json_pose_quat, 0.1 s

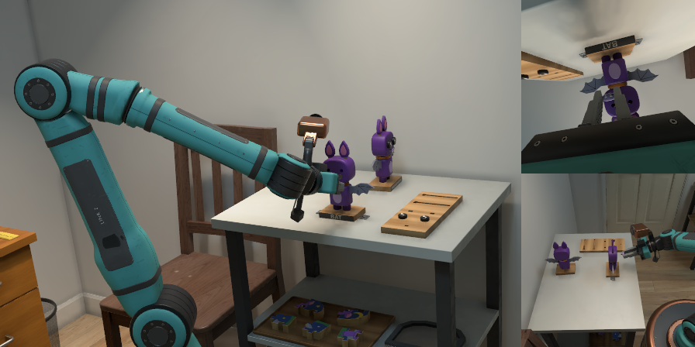R 354 -356 102, 89 -21 -40, 22 97 -1, 20. Camera -1239 -808 642, 89 36 -28, 35 -93 -10
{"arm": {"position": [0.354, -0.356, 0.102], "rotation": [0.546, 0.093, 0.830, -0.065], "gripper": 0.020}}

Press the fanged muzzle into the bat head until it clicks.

{"arm": {"position": [0.370, -0.339, 0.105], "rotation": [0.570, 0.086, 0.814, -0.075], "gripper": 0.000}}
